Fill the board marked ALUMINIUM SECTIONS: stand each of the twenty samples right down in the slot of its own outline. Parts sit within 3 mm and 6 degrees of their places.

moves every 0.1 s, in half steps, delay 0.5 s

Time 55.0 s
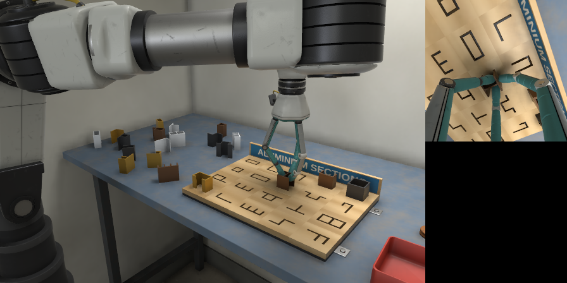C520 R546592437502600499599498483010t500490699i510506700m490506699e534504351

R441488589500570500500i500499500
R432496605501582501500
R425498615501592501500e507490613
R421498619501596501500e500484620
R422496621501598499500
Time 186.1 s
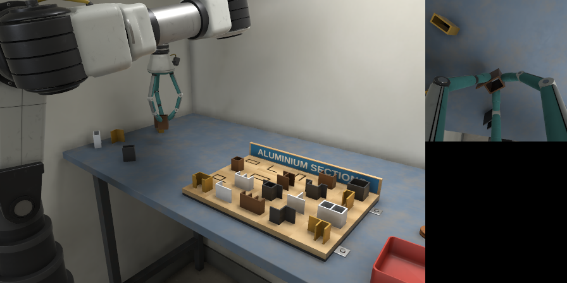C520 R462578519500600500553500416023t500483700i514509699m483510699e510499443

R563498393497396500500
R562498395497396500500
R562498395497396497500
R562498395499396499500
R563498393499396499500t499508498i495497498e527506367
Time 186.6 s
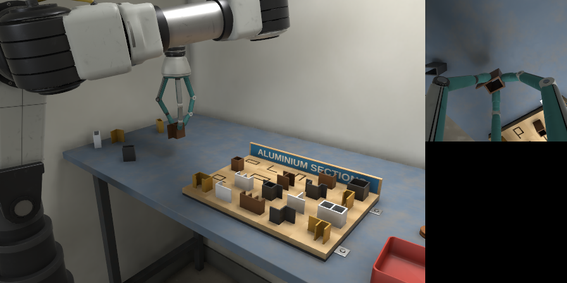C520 R477578495500600500597500477023t500483699i514509699m483510699e525498422

R562498395499398499500e518508367
R555498404499406499500e510508378
R546500418499420499500e502508394
R533506440499438499500e499510417
R523514458499456499500
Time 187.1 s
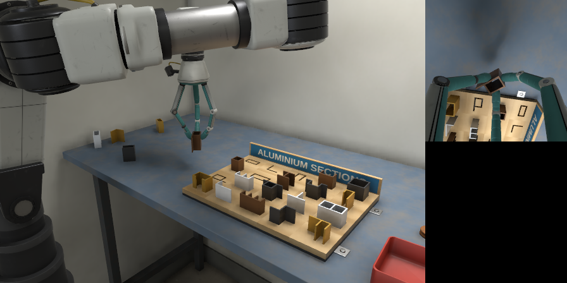C520 R491578472501600500585499552023t500483699i514509699m483510699e535501396

R512520477499474499500
R504518490
R499512499
R497504500499500499500
hold
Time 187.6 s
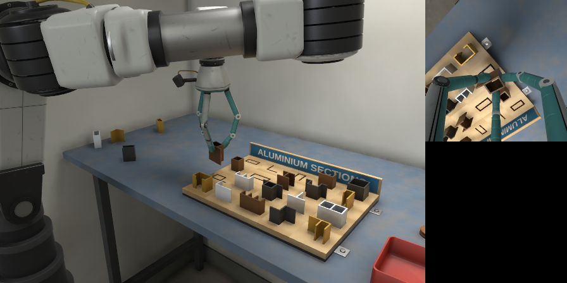C520 R503579452502600501535498594023t500483699i514509699m483510699e537502371

hold
hold
R493506504497498500500
R489516506496498499500t499508498i496496499m511490496
R489524506496496499500
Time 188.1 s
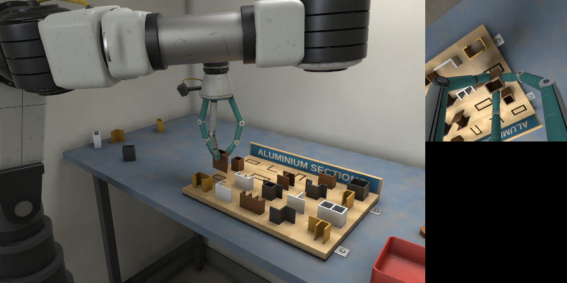C520 R505582449502600501524499597023t500483699i514509699m483510699e537504367

R491524503496498499500
R494520500
R494516500
R496512501
R497510500
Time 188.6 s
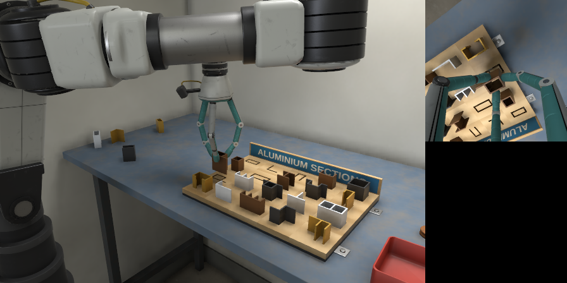C520 R504584450502600499524501597023t500482699i514508699m483510699e537505369

R497510500
R497512500
R497512500
R497510500
R497506500i495498499m510490496
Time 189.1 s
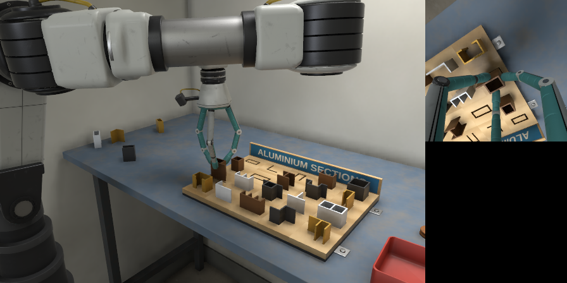C520 R503589450503600497523502597023t500482699i515508699m483510699e537507372

R497504500
hold
hold
hold
Rt500504499i498499499m505495498
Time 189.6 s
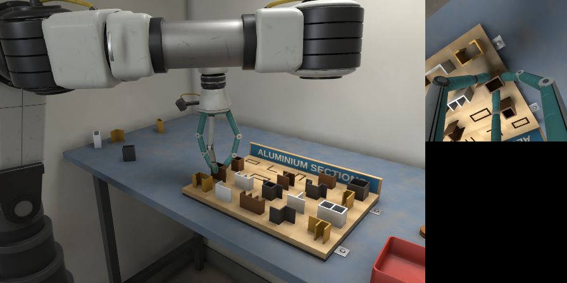C520 R503592450503600497523502597023t500482699i515508699m483510699e537508372

R497500500t500501500i500500501m500500501
Rt500499500i501501500m499500500
Rt500498500i502501500m499500500
Rt500498499m499500499
Rt500497500i503501500m498501500
R497488500t500497500i503502500m497502500
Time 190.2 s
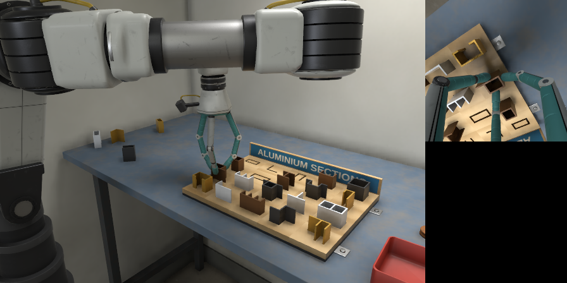C520 R503592450503600497523502597024t500482699i514508699m483510699e538508372

R494476503500502500500i504502500m498501500
R486462511500508500500m499500500
R473456524500518500500t500499500m501500500
R454464542500534500500e499482554
R439478560500548500500e496486582
R417490581500564500500e492488609
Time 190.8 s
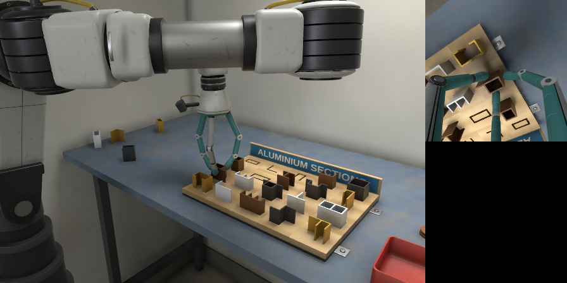C520 R503592450503600497523502597033t500477699i519511700m479512700e537508372

R403496595503576500500
R391498604503584500500
R386498606503588500500
R384498608503590500500
R384498608503590500500e441500634
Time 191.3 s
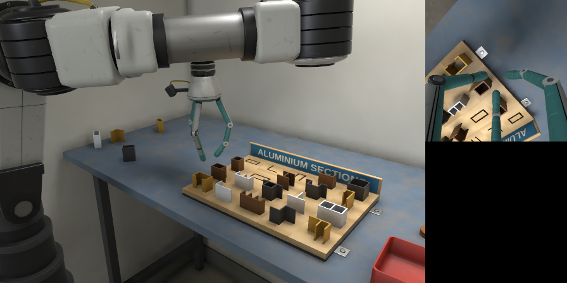C520 R495585458502600497544502590035t500476699i521512700m480512700e537505381

R386498606503590500500e434496624
R386498606503590500500
R386496606503590500500
R386498606503590500500
R387498608504590499500
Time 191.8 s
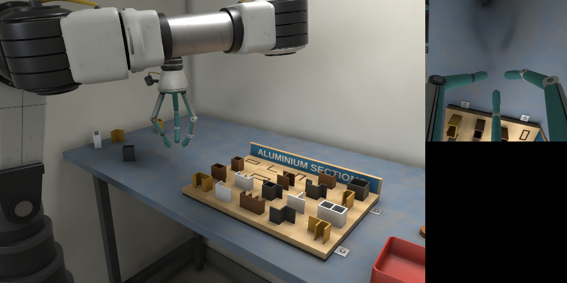C520 R472585481500600497589501546035t500476699i521512700m480512700e530504413

R387498608504588499500
R389498604503586497500
R394498598501582499500
R407500585501572499500
R424500571504560499500
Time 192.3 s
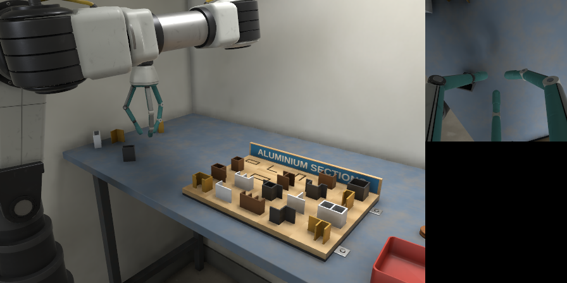C520 R448585505499600498598501481035t500476699i521512700m480512700e513504441

R446498550504542499500
R464498532503528500500
hold
R493498504
hold
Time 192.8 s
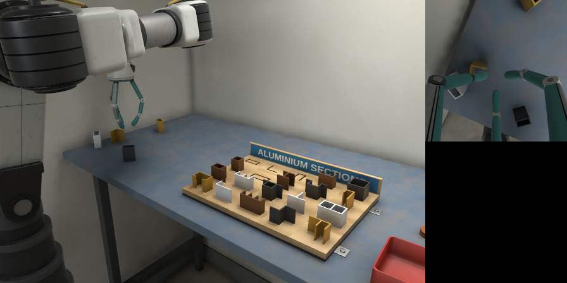C520 R426585526500600498569499428035t500476699i521512700m480512700e488505460

hold
hold
R499498499
R499500499t500505500i495497500m504497500
R499504499
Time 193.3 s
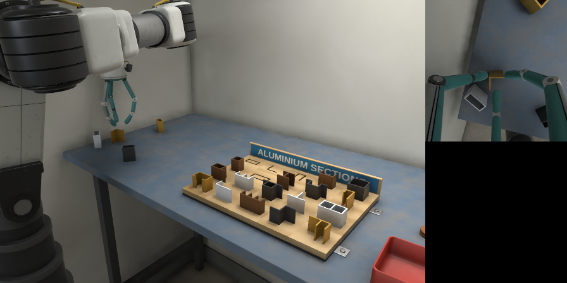C520 R420585532500600499556500417035t500476699i521512700m480512700e478505465

R499512499t500505500i495497500m504497500
R499522499t500502499i496498499m504498499
R499530499t500507498i491495497m509495497
R499534499t500501500i498499499m502499499
R500530497t500503500i495497499m504498499
R499522499t500498501i504503502m496502502
R499512499501500499500
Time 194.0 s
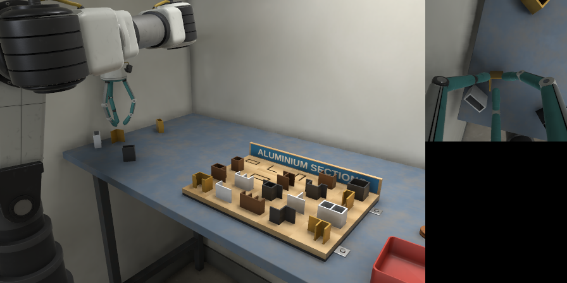C520 R420586532500600500557500418023t500482699i515509700m484509700e478506465

Rt500498501
Ri502501500
hold
hold
Rt500505500i496497500m504498500
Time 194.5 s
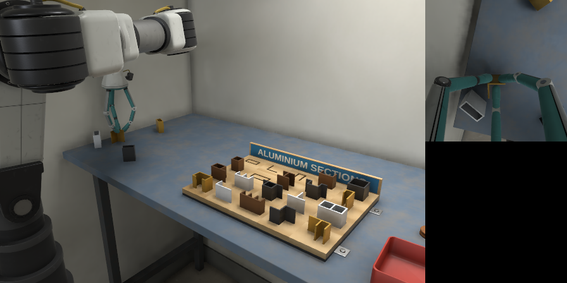C520 R420593532500600500557500418016t500485699i511507699m488507699e478509465

hold
Rt500505500i496498500m504498500
Rt500505500i496498500m504498500
Rt500505500i496498500m504498500
Rt500505500i496498500m504497500
Rt500501500i496497500m500499500
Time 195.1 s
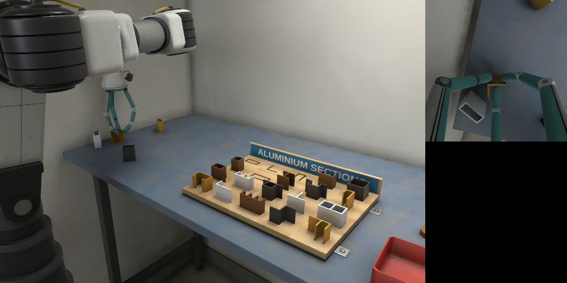C520 R420593532500600500557500418015t500487700i512507699m488507700e478510465

Ri495497500
Rt500503499i498500499m504498498
Rt500507498i494497497m510495497
Rt500510496i490495495m513493495
Ri489494495
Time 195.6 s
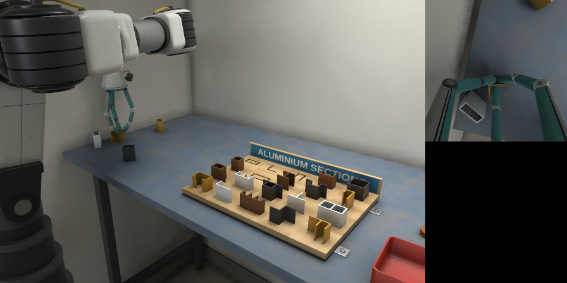C520 R420593532500600500557500418004t500493700i507504700m492505700e478510465

Rm512492495
Ri490495496m511492495
hold
hold
R499490499
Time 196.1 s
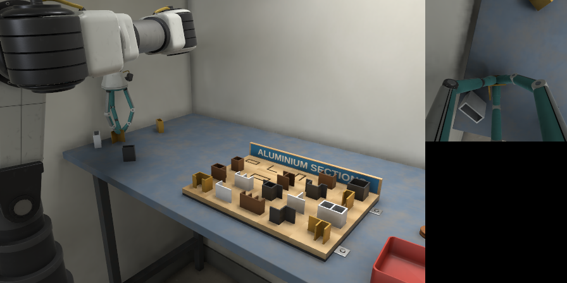C520 R420593532500600500557500418000t500495699i505503699m493505700e478510465

R500478497
R506456494
R514438489500496500500
R533426479500490500500
R554428467500484500500
R581444451500476500500
R604462437497470500500
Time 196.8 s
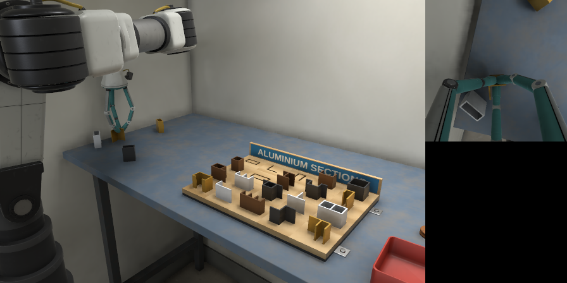C520 R420591532500600500557500418000t500495699i505503699m493505700e478509465

R619480428497466500500
R629490423497462500500m511491495
R632496421497460500500
R634498419499460499500
R634500419499460499500
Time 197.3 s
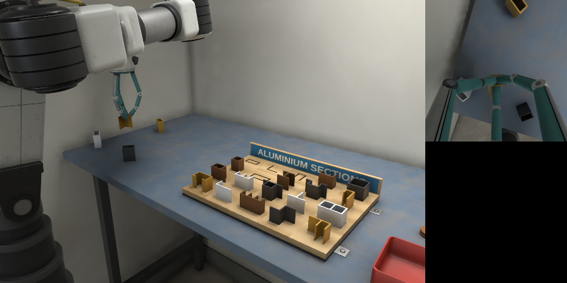C520 R431578526500600501565501424000t500495699i505503699m493505700e488501460

R634500419499460499500e586502391
R632498421497460500500e576502389
R632498421497462500500e568504386
R632498421499462499500e559504383
R632498421499460499500
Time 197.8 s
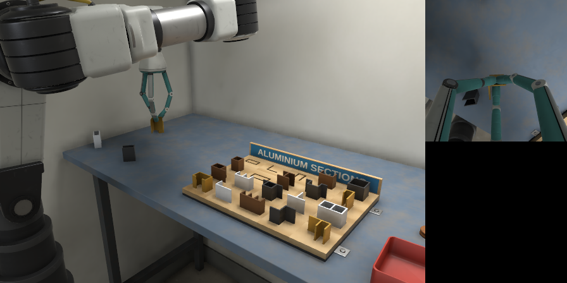C520 R460576509500600500584500446000t500495699i505502699m493504700e512500441

R632498421499460499500
R631496422499460499500
R631498422499460499500
R631498422499460499500
R628498425497462497500e514504400
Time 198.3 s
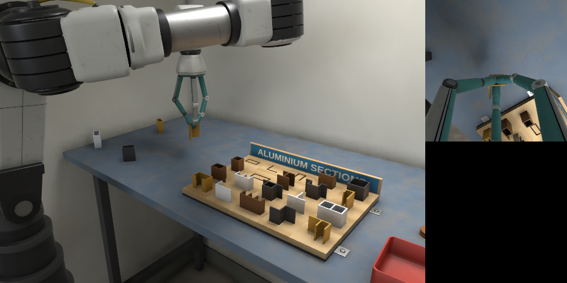C520 R489576491500600500596500473000t500495699i505502699m493504700e529501415

R618500429497464497500e508502411
R598508440500470497500
R580518453500476497500
R553532468499484499500
R533538482499490499500
